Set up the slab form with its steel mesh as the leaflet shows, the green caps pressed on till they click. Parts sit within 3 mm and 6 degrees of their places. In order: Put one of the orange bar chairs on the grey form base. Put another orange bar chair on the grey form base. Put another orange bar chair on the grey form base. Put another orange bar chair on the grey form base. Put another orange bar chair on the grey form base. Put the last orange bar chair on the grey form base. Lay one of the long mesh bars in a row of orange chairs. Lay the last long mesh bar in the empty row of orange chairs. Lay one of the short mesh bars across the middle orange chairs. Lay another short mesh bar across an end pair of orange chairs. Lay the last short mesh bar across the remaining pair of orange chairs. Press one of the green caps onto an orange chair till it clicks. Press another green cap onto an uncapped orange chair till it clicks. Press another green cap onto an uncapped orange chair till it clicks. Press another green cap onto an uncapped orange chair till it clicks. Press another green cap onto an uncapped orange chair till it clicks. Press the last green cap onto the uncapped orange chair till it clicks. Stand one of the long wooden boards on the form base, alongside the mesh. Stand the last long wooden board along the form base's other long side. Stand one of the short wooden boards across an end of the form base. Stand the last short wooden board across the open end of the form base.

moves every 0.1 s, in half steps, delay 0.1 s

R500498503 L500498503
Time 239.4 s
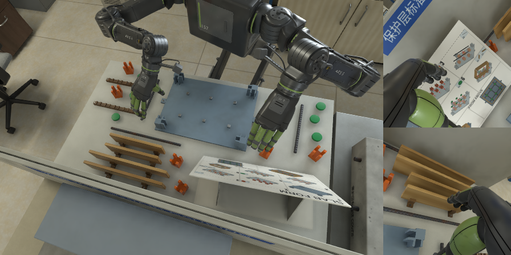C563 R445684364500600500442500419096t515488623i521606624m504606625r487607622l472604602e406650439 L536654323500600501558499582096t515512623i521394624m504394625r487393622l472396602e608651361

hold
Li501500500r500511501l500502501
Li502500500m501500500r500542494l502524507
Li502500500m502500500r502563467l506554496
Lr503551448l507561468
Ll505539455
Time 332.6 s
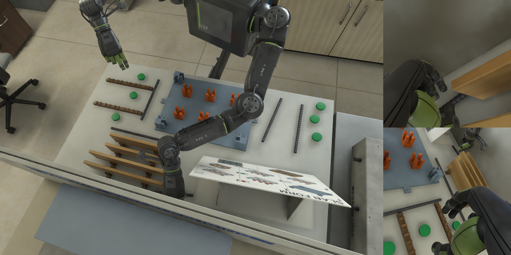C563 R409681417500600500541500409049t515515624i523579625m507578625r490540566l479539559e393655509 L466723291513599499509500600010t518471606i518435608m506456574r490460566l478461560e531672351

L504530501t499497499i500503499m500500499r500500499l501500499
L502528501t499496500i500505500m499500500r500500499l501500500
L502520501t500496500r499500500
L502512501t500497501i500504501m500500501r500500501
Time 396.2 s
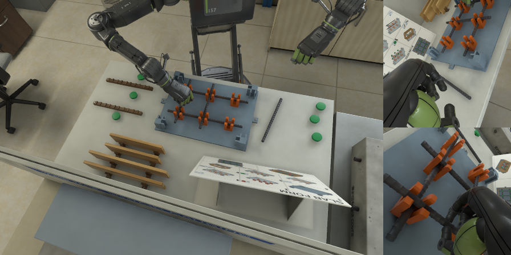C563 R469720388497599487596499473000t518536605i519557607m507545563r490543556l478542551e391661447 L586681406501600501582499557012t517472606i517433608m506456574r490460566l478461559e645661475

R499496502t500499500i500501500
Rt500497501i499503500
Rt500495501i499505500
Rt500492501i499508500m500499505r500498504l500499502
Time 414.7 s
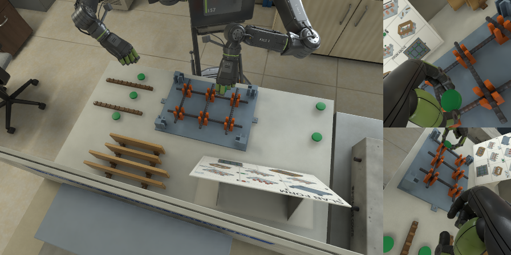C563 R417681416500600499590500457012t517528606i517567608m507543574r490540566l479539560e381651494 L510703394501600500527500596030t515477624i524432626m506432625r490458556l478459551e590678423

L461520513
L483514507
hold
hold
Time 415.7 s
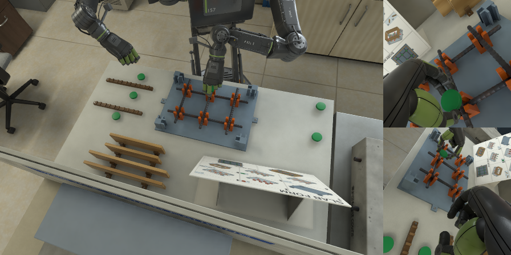C563 R417681416500600499590500457012t517528606i517567608m507543574r490540566l479539560e381651494 L500707397501600500527500596030t515477624i524432626m506432625r490458556l478459551e581680422

L503512502
L502514501
L502514501
L502508501
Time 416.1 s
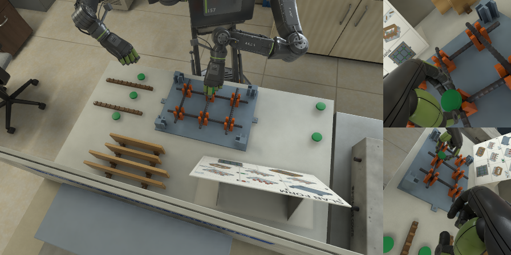C563 R417681416500600499590500457012t517528606i517567608m507543574r490540566l479539560e381651494 L500710397500600500527500596030t515477624i524432626m506432625r490458556l478459551e582682423

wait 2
L502498501t501491498i499506499m500504499
L502496501t500501500i500501500m500501500
Lt500502500i500498500m500498500
L503494502t500503500i500495500m500496500
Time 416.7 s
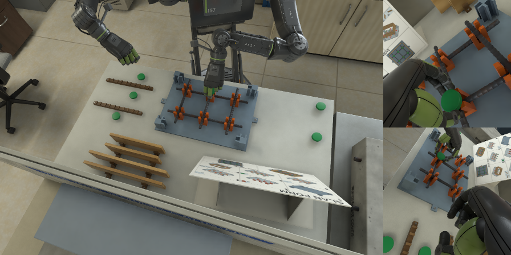C563 R417681416500600499590500457012t517528606i517567608m507543574r490540566l479539560e381651494 L500711397500600500527500596032t515478624i524432626m506432625r490458556l478459551e582682423

L504482508t500507500i500489500m500490500r500501502l500501501
L507470517r500502506l500502505
L510478534498500499500t500504500i499495500r500501505
L513494544500500497500r500501503e505486496
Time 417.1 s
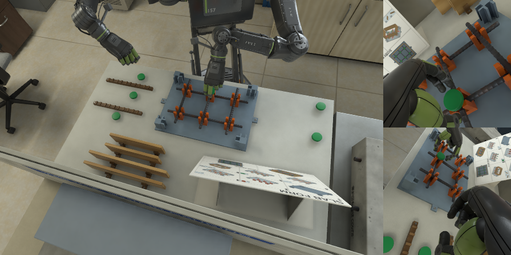C563 R417681416500600499590500457012t517528606i517567608m507543574r490540566l479539560e381651494 L501708399500600500527500596047t515485625i524422626m506423626r490459558l478460552e582681423

L509514531t500499500r500500502l501500502e511482495
L506526512r500500502e508492499
L503532502r500500502l500500502
L503540502r500500502l500500502
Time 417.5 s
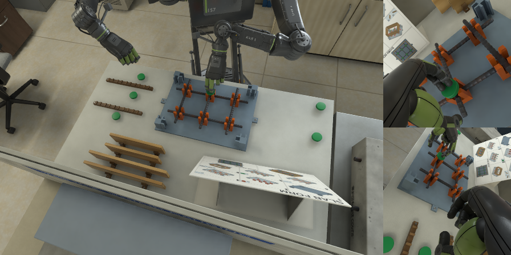C563 R417681416500600499590500457012t517528606i517567608m507543574r490540566l479539560e381651494 L502708404500600499527501596049t515485624i523421626m506421625r490459562l479461556e584678422

L505540504i501500500m501500501r500500502
Lr500500502l500500502
Lr500500502
hold
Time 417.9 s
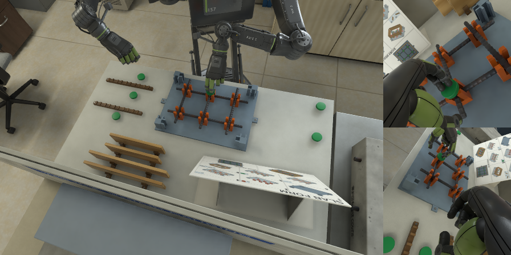C563 R417681417500600499590500457012t517528606i517567608m507543574r490540566l479539560e381651494 L502709404498600495527505596048t515485624i524422625m506422624r490459565l478461558e585679422

L504534505i500499501m501499502
L504518505m501498502l501500500
L505500504t500503500i500496501m501495502
L516480499510498497500i500496501m500495502e502476494
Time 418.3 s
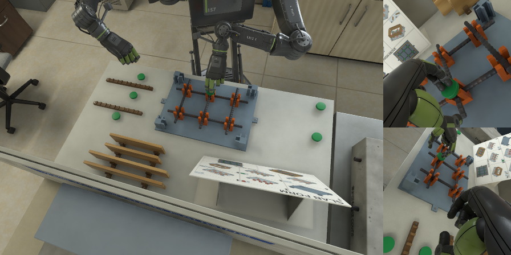C563 R417681416500600499590500457012t517528606i517567608m507543574r490540566l479539560e381651494 L502709404499600496527504596048t515485624i524421625m506421625r490460566l478461559e585679422

L531462495507492497500e520452490
L563458489503490500500i500499500m499499500e550450499
L591466484502488501500i500501500m500501499
L605476482500488500500m500502499
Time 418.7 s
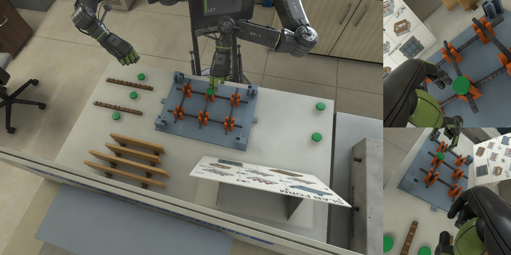C563 R417681416500600499590500457012t517528606i517567608m507543574r490540566l479539560e381651494 L509703403501600500523500597055t515487624i524417626m506417626r490460566l479461559e590671421

L607482481501488498500
L606490480501488498500
L606492480500488500500
L606494480500488500500e584488558
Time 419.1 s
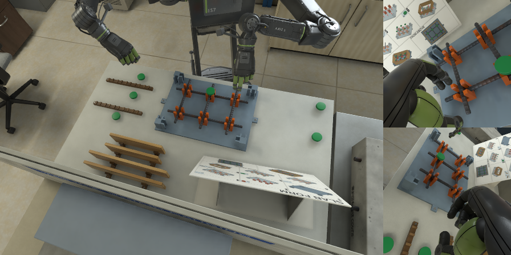C563 R417681416500600499590500457012t517528606i517567608m507543574r490540566l479539560e381651494 L531699399501600501513499599054t515488624i524419626m506419625r490460566l479461559e609670429

L606498480500488500500e580484563
L608500480500488500500e568492567
L607502481500488500500e563502570
L606502480500488500500e554500569
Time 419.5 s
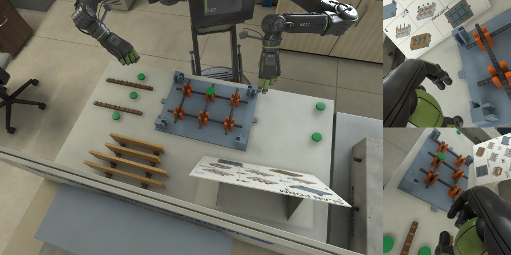C563 R417681416500600499590500457012t517528606i517567608m507543574r490540566l479539560e381651494 L554699394500600501505499600054t515488624i524419626m506419625r490460566l479461559e626668443

L606506480500488500500e550492568
L607508479498488499500
L607510481498486499500
L607512481500486500500
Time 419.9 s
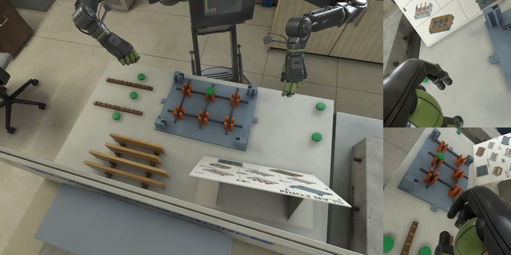C563 R417681416500600499590500457012t517528606i517567608m507543574r490540566l479539560e381651494 L576700390500600501496499600054t515488624i524419626m506419625r490460566l479461559e637667458

L606518480500488500500
L604524479500488500500
L600528481500488500500
L593536484500488500500
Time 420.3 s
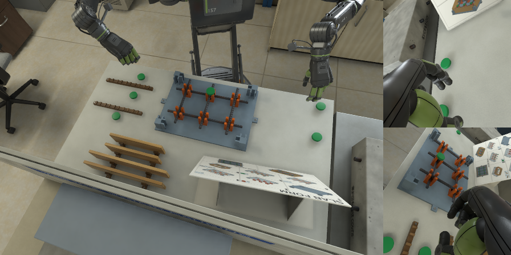C563 R417681416500600499590500457012t517528606i517567608m507543574r490540566l479539560e381651494 L599704386500600501486499599054t515488624i524419626m506419625r490460566l479461559e643665470

L581544484498488499500
L554548490498488499500
R500498500 L529544494500490500500
L511528498
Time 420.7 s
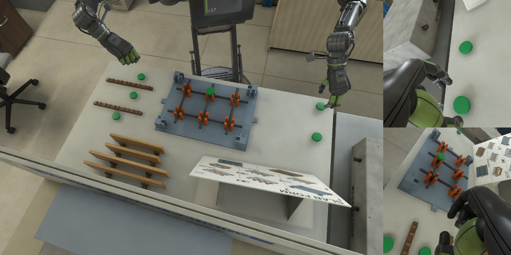C563 R417681416500600499590500457012t517528606i517567608m507543574r490540566l479539560e381651494 L615713382500600501478499597054t515488624i524419626m506419625r490460566l479461559e644666475

hold
hold
hold
L498510499500498497500
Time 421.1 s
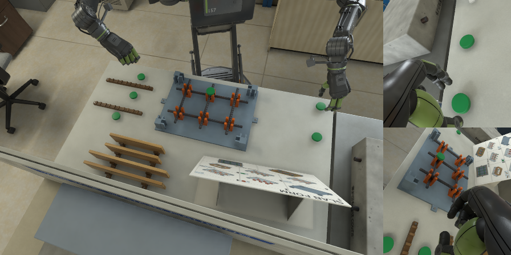C563 R417681416500600499590500457012t517528606i517567608m507543574r490540566l479539560e381651494 L617717382500600501476499597054t515488624i524419626m506419625r490460566l479461559e644667475

L500522497
L498532499t500495499i500503499m500503499r500500499
L500530500t500495500i500505500m500505500r499500500e498502499
L500526500t500495500i500505500m500505500
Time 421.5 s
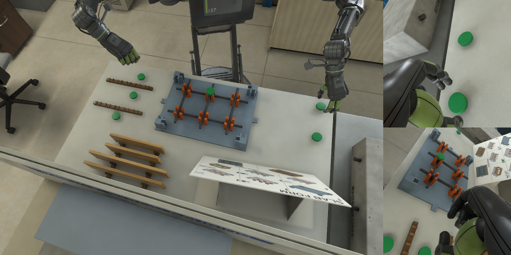C563 R417681416500600499590500457012t517528606i517567608m507543574r490540566l479539560e381651494 L617721382501600501475500597052t515487624i524419626m506419625r490460566l479461559e644668474

L500514500t500496500i500505500m500505500
L499508502t500496500i500506500m500505500
Li500506500m500505500
Lt500497500i500506500m500505500
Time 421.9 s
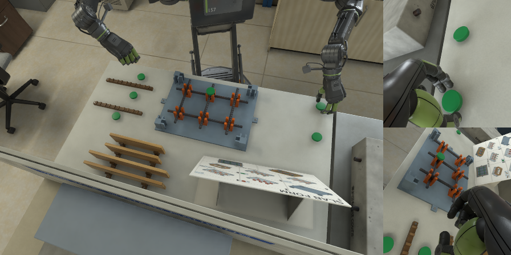C563 R417681416500600499590500457012t517528606i517567608m507543574r490540566l479539560e381650494 L616725382501600501475499597040t515481624i524426626m506426625r490460566l479461559e643669474

Lt500496500i500506500m500505500
Li500506500m500505500
Lt500501500i500501500m500502500
L502496501t500493499i499504499m500502499r500500499
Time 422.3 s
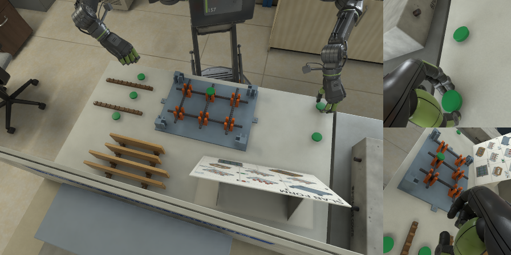C563 R417681416500600499590500457012t517528606i517567608m507543574r490540566l479539560e381650494 L616725382501600501475500597033t515479625i524432626m506431625r490460566l479461559e643669474

L499482502500502500500t501486497i499506498m500504498r500500497l500500497
L494462501500506500500t502480495i499509497m500507497
L473442503500510500500t502482496r500500497
L449434505500514500500t502482496i498510497m499508497r500500497l501499498
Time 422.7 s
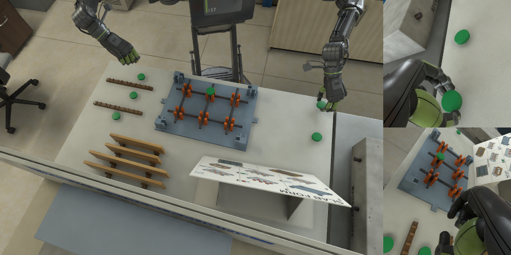C563 R417681416500600499590500457012t517528606i517567608m507543574r490540566l479539560e381651494 L616721382501600501477499597031t515478624i524432626m506432625r490460563l479461557e644668474

L424438506500516500500l501499498
L408450507500516500500r500500497l501499498
L398460508500516500500r500499497l500500498
L394470507500514500500e477504444
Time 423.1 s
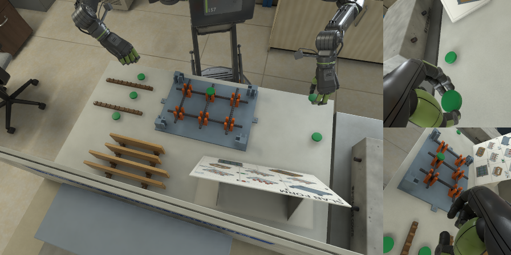C563 R417681416500600499590500457012t517528606i517567608m507543574r490540566l479539560e381650494 L601709383501600500488500599030t515478624i524432625m506432625r490460561l479460555e642666469

L393478509500514500500t501482496r500499497l500500498
L391482510502516501500
L391486510502516501500
L393488509500516500500r500499499l500499499
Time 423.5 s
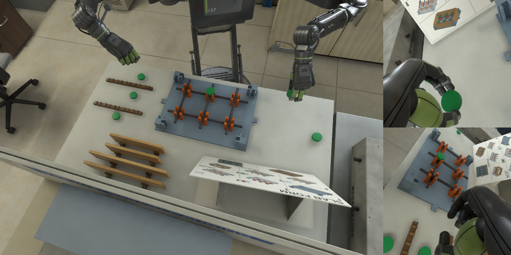C563 R417681416500600499590500457012t517528606i517567608m507543574r490540566l479539560e381651494 L578704385502600500499500600030t515478624i524432625m506432625r490459557l478460552e636668457

L391492507500516500500
L393494509500516500500e438508433
L391498510502514501500e434504435
L393502509502514501500e429506438
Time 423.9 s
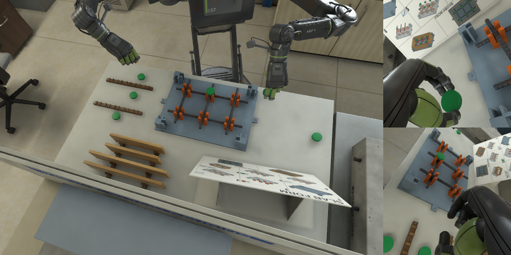C563 R417681416500600499590500457012t517528606i517567608m507543574r490540566l479539560e381651494 L554702386502600500511499599030t515478624i524432625m506432625r490458556l478459551e625671442

L397508509500516500500e428510446
L407512509499516502500
L433518508499514502500
L459522505500512500500
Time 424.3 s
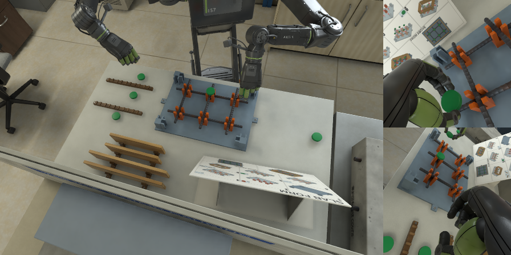C563 R417681416500600499590500457012t517528606i517567608m507543574r490540566l479539560e381651494 L532704388502600500522499598030t515478624i524432625m506432625r490458556l478459551e610673430

L483514503
L496504502
hold
hold
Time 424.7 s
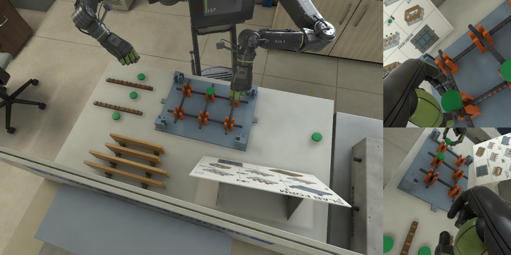C563 R417681416500600499590500457012t517528606i517567608m507543574r490540566l479539560e381651494 L526707389502600500527499596030t515478624i524432625m506432625r490458556l478459551e606675429

L502500504500500503500
L504504505502500504500
L504510505
L503512502
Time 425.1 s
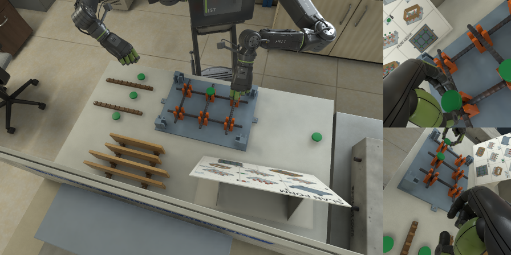C563 R417681416500600499590500457012t517528606i517567608m507543574r490540566l479539560e381651494 L526708389501600501527499596030t515478624i524432625m506432625r490458556l478459551e606675429

L503514502
L502514501
L502510501
Lt500482496i499510498m501507498r500499499
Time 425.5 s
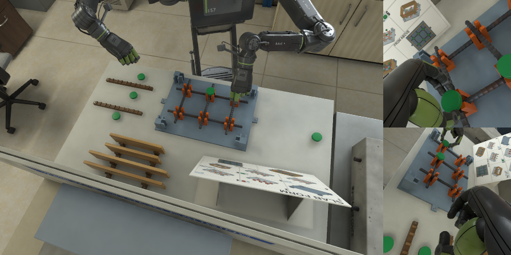C563 R417681416500600499590500457012t517528606i517567608m507543574r490540566l479539560e381651494 L526711389501600501527498596030t515478624i524432625m506432625r490458556l478459551e607677430

hold
hold
L502498501t501491498i499505499m500504499
L502496501t501500500i499500500m499500500r500501500
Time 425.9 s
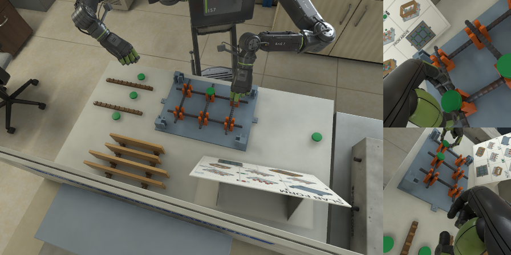C563 R417681416500600499590500457012t517528606i517567608m507543574r490540566l479539560e381651494 L526711389501600501527499596031t514478624i524433626m507432625r490457556l478459551e607677430

Lt501502500i500498500m499498500
L500494503t501504500i500496500m499496500
L503482510t500507500i500490500m500491500r500501502l500501501
L507472517t500506500r500501503l500501504
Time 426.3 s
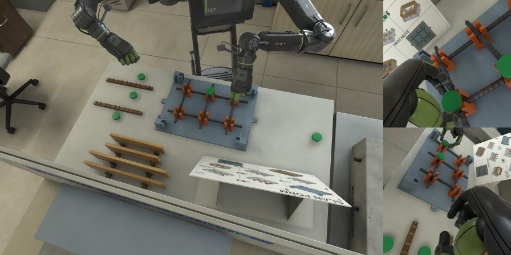C563 R417681416500600499590500457012t517528606i517567608m507543574r490540566l479539560e381651494 L526710390501600502527498596037t515481624i524429626m506429625r490458556l478459551e607677430

L513480534497500500500t500502500r500501507l500501503
L516496543l501501505
L514516532r500501504l501501504
L506526512r500500502l501501504e507508507
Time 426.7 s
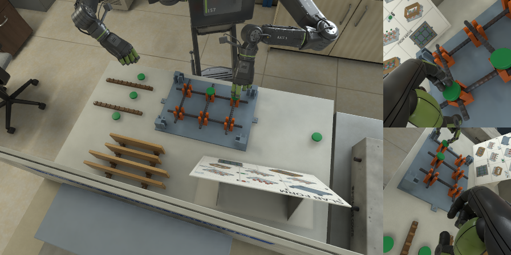C563 R417681416500600499590500457012t517528606i517567608m507543574r490540566l479539560e381651494 L529708396500600500527500596048t515485624i524421626m506422625r490460563l478460556e609676431

L502532504r500500502l500500502
L502540504m501499501r500500502
L502540504l500500501
hold
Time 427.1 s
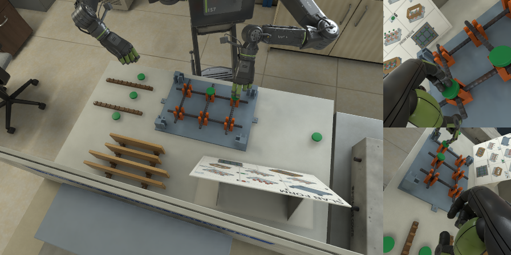C563 R417681417500600499590500457012t517528606i517567608m507543574r490540566l479539560e381651494 L529709396499600496526505596047t515485624i523423625m506424624r490460565l478461559e611677433

L502538504511502495500m501497501
Lm501496502
L504534505i501498501
L504520505m501496502
L505500504t500503500i501494501m501493502
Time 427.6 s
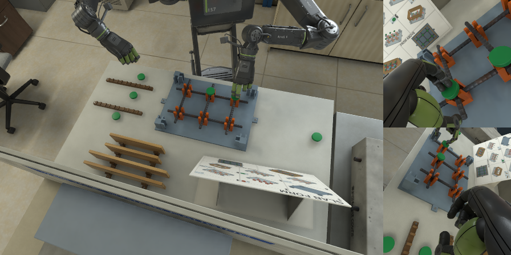C563 R417681417500600499590500457012t517528606i517567608m507543574r490540566l479539560e381651494 L529709396498600495527505596047t515485624i523423625m506423624r490460566l479461560e611678433

L512480497510498497500m501493502
L523460485507496497500i501496500
L551454468503494500500i500500499m499500500
L576462454500494500500m499503499
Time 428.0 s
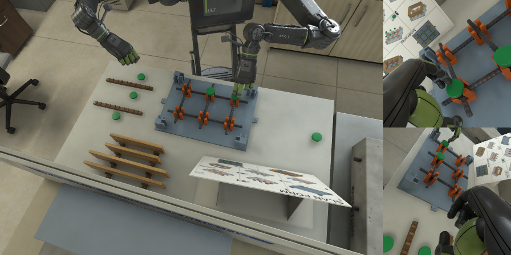C563 R417681416500600499590500457012t517528606i517567608m507543574r490540566l479539560e381651494 L531705395500600500525500597056t515487624i524417626m507415627r490460566l479461560e612675432

L590476444500492500500i499502500
L591484443500492500500m500502499e545478533
L588490443500492500500
L588494443500494500500
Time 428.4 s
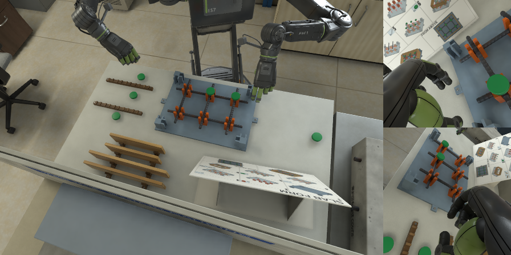C563 R417681416500600499590500457012t517528606i517567608m507543574r490540566l479539560e381651494 L548700384500600500520500598054t515488624i524419625m506418626r490460566l479461560e621670439

L591498443500494500500
L591500443500492500500
L591504443500492500500
L591508443498492499500
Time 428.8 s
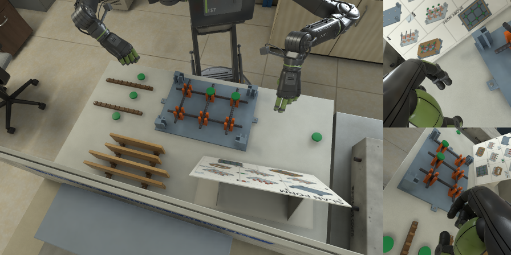C563 R417681416500600499590500457012t517528606i517567608m507543574r490540566l479539560e381651494 L567699371500600501515499599054t515488624i523419625m506419625r490460566l479461560e627668444

L590514444498492499500
L589516446500492500500
L587522445500492500500e500496500
L583530447497492500500
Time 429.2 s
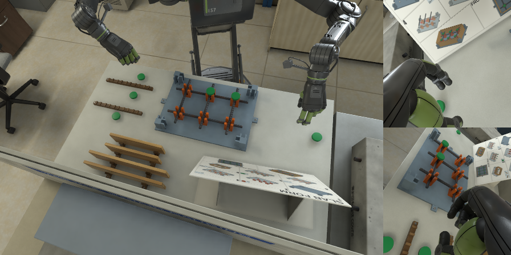C563 R417681416500600499590500457012t517528606i517567608m507543574r490540566l479539560e381651494 L586702359500600501510499600054t515488624i523419625m506419625r490460566l479461560e629668446

L577540452497492500500
L565550458500492500500
L543550472498494499500
L519544487498494499500
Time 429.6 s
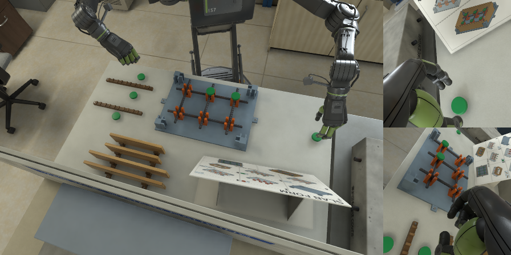C563 R417681416500600499590500457012t517528606i517567608m507543574r490540566l479539560e381651494 L603711348500600501504499600054t515488624i523419625m506419625r490460566l479461560e627670444

L507526497
L502508501
hold
hold
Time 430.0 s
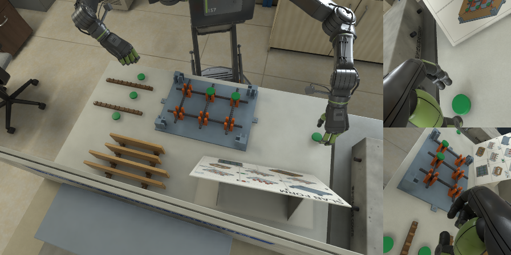C563 R417681416500600499590500457012t517528606i517567608m507543574r490540566l479539560e381651494 L605717346500600501501499600054t515488624i523419625m506419625r490460566l479461560e626672443

L500510503
L500524503
L500532503t501495500i500502500m500502500l500500499
L500530500i500505500m500505500l501500500
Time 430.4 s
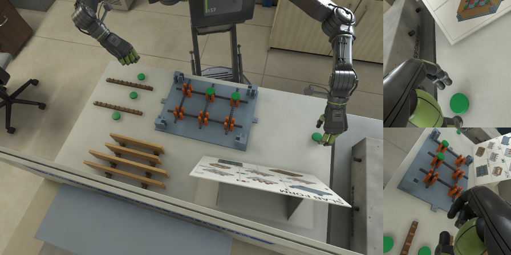C563 R417681416500600499590500457012t517528606i517567608m507543574r490540566l479539560e381651494 L605720346500600501501499600054t515488624i523419625m506419625r490460566l479461560e625673444

L500524500t500495500
L500514503t500496500i500505500m500505500
L502504504t500496500i500505500m500505500
Li500505500m500505500
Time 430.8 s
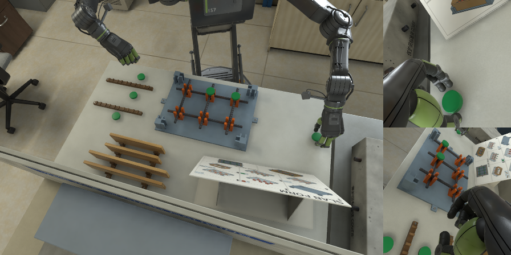C563 R417681416500600499590500457012t517528606i517567608m507543574r490540566l479539560e381651494 L605725346500600501501499600043t515482624i523424625m506424625r490460566l479461560e625676444

L502498501t500497500i500505500m500505500
Lt500496500i500505500m500505500
Li500505500m500505500
Lt500501500i500501500m500505500
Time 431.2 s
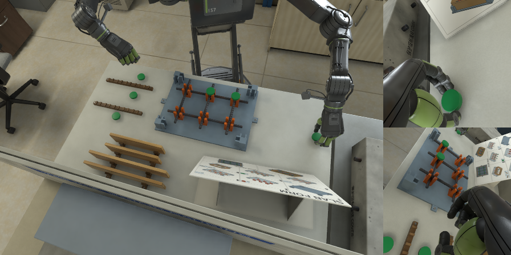C563 R417681416500600499590500457012t517528606i517567608m507543574r490540566l479539560e381651494 L605725346500600501501499600034t515479624i523430626m506430625r490460566l479461560e625676444

L500496503t500496499i500503499m500501499
L500480503500502500500t501488498i500505499m500503499r500499498l500500498
L495462504500504500500t501481496i499508498m500505498r500500497
L475442507500506500500t501482496m500507498l500500497
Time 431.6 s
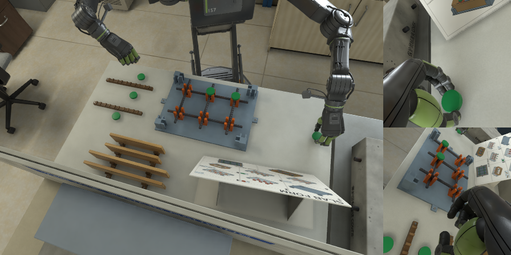C563 R417681416500600499590500457012t517528606i517567608m507543574r490540566l479539560e381651494 L605723346500600501502499600032t515478624i524431626m506431625r490459565l479461559e625675444

L453434510500506500500t501482496i499510498m499509497r500500497
L429436513500508500500t502483496r500500497l501500497e497476488
L411448517500508500500e490480483
L401460517500508500500r500500497l500499498e482488480
